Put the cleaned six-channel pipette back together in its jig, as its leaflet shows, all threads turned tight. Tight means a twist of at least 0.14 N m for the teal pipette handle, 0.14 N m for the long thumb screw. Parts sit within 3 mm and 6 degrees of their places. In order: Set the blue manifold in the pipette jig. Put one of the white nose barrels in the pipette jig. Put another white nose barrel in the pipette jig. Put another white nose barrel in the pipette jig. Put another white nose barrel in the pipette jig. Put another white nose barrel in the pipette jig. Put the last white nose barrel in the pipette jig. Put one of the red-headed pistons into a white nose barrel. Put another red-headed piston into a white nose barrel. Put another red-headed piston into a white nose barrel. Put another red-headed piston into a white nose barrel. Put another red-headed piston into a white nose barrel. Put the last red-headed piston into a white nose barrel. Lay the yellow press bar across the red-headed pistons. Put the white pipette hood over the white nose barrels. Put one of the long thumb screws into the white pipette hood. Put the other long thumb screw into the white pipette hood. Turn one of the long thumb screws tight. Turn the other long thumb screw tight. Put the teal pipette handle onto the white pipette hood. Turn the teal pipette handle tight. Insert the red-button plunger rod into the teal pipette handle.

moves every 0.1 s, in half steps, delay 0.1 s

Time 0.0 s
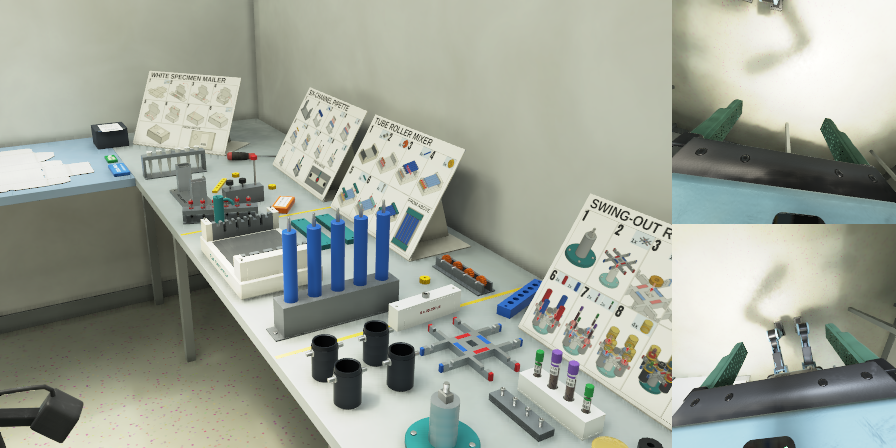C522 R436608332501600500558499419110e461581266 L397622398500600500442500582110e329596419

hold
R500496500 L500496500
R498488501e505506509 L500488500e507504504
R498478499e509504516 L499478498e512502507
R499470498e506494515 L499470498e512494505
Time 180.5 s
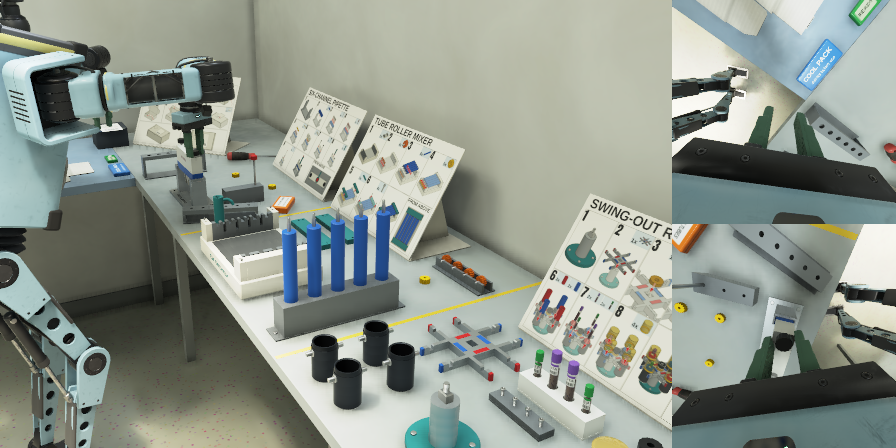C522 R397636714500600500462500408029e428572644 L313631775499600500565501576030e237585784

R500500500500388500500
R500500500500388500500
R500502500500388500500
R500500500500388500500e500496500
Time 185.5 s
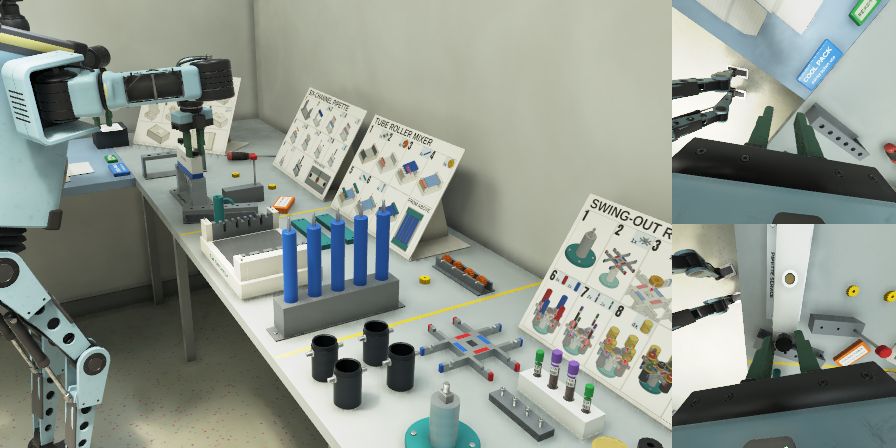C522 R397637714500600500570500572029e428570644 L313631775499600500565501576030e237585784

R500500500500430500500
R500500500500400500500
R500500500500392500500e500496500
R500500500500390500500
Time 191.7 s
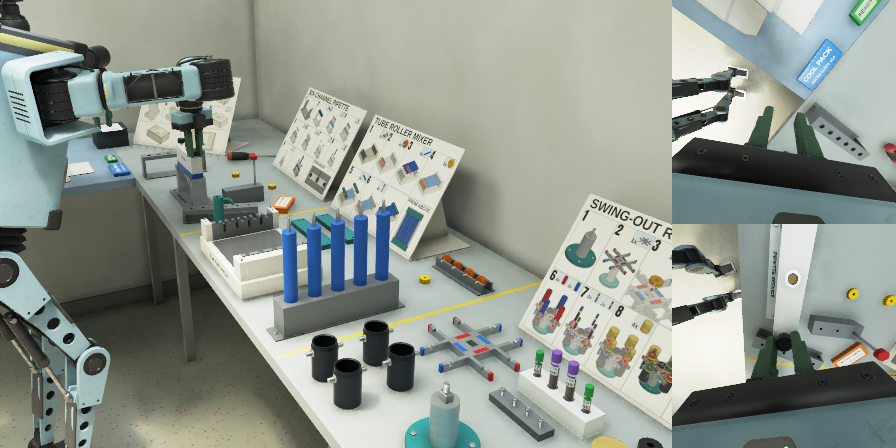C522 R397637714500600500570500572020e428570644 L313631775499600500565501576030e237585784

hold
R500500500500500500510
R500500500500500500509
hold
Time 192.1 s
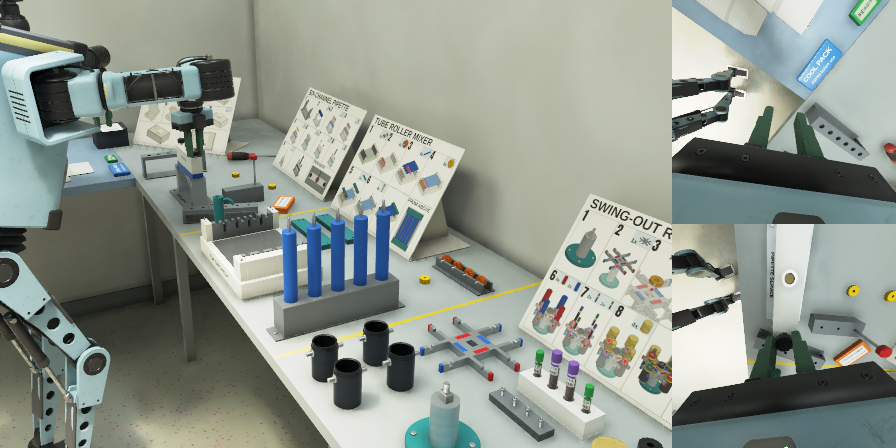C522 R397637714500600500570500571030e428570644 L313631775499600500565501576030e237585784

hold
R500500500500492500500
R500500500500452500500
R500500500500408500500
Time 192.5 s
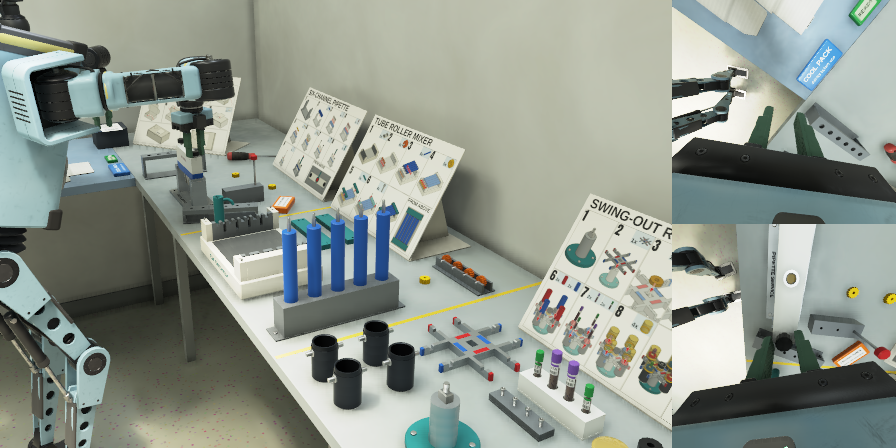C522 R397637714500600500558500581029e428571644 L313631775499600500565501576030e237585784

R500500500500388500500e500498500
R500498500500384500500
R500498500500382500500
R500500500500382500500
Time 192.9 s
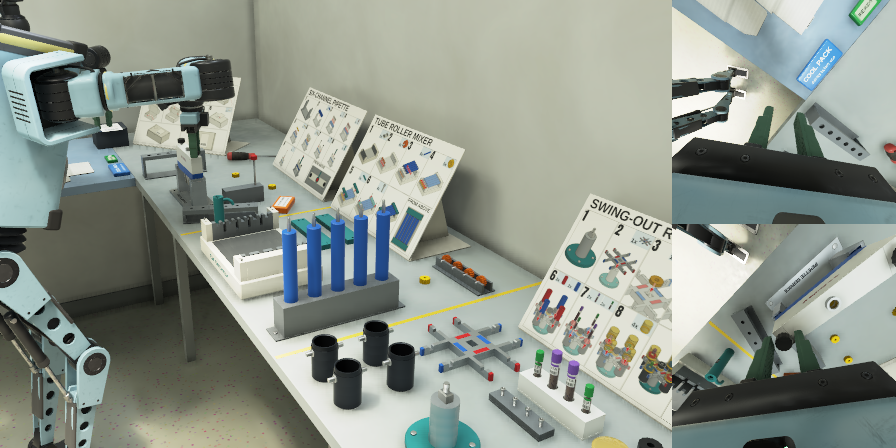C522 R397636714500600500476500597029e428571644 L313631775499600500565501576030e237585784

R500500500500384500500e500498500
R500500500500384500500
R500500500500382500500
R500500500500382500500e500500500
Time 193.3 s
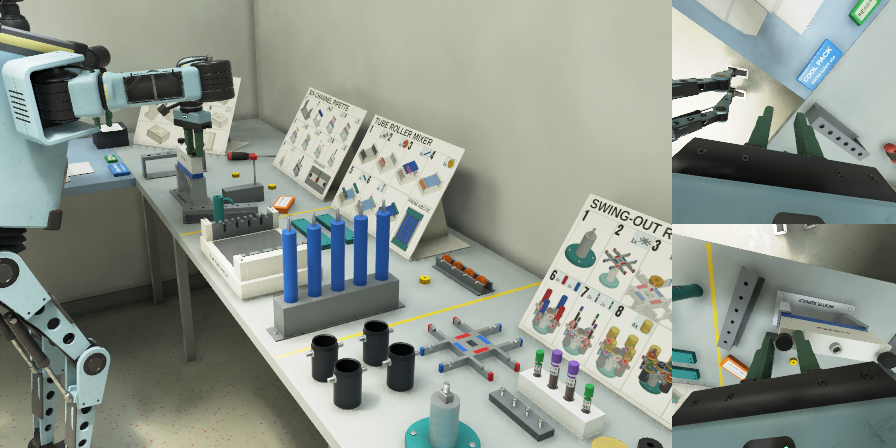C522 R397636714500600500410500543029e428571644 L313631775499600500565501576030e237585784

R500500500500384500500
R500500500500384500500
R500500500501384502500
R500500500501384502500e500496500
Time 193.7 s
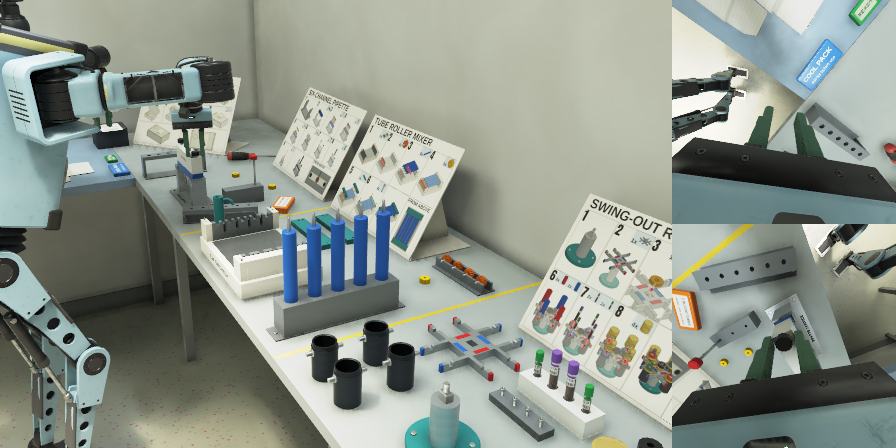C522 R397636714500600500409500458029e428572644 L313631775499600500565501576030e237585784

R500500500500382500500
R500500500500382500500
R500500500500384500500
R500500500500384500500e499498502
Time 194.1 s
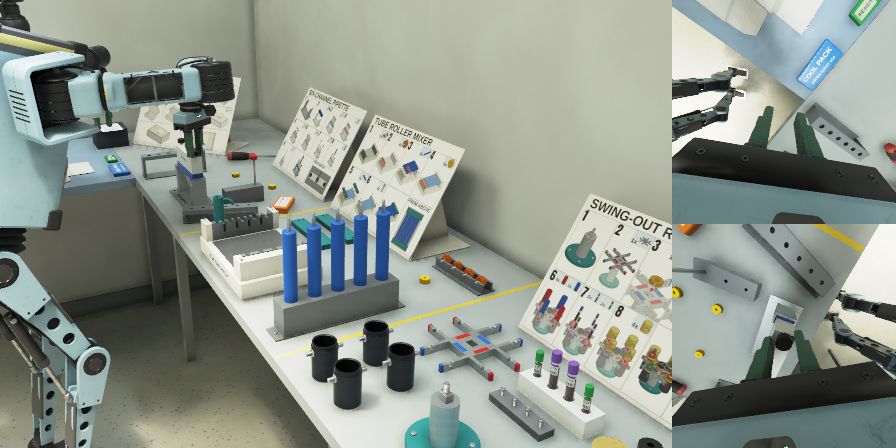C522 R397636714500600500475500403029e428572644 L313631775499600500565501576030e237585784

R500500500500384500500
R501500502500384500500
R500500500500384500500
R500500500500382500500e499498502
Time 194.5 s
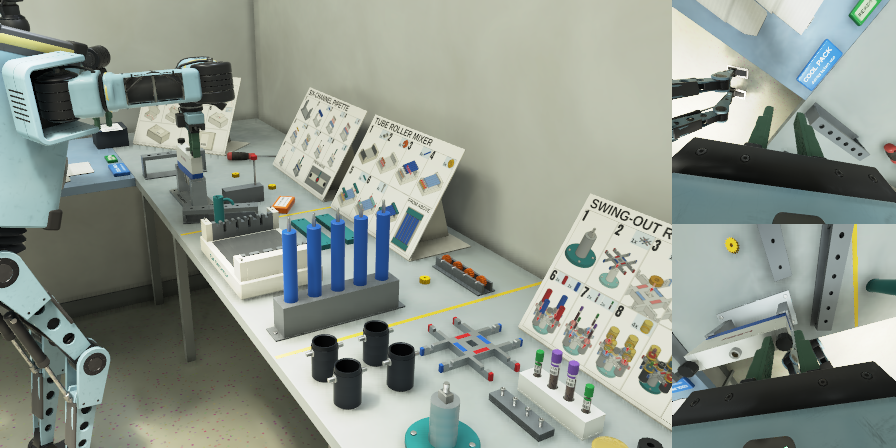C522 R397636714500600500559500419029e428572644 L313632775499600500565501576030e237585784

R500500500500382500500
R500500500500392500500
R499502498500432500500
R500500500500476500471
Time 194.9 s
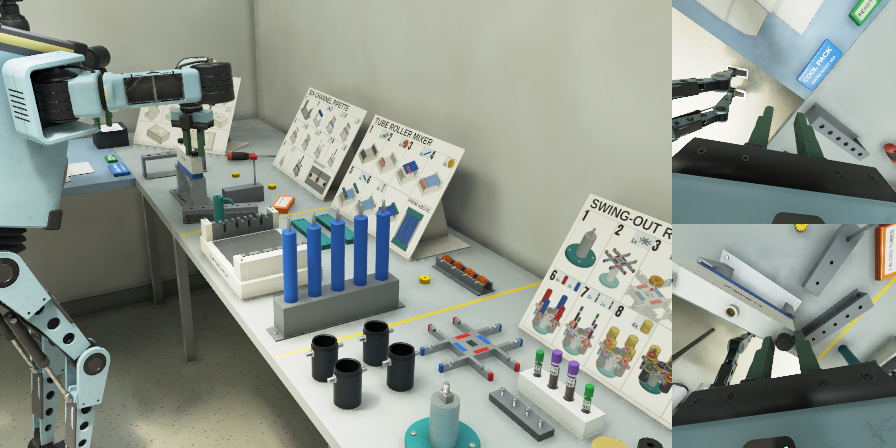C522 R397637714500600500598500479029e428572644 L313632775499600500565501576030e237585784

hold
R500500500
hold
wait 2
R500500500500546500500
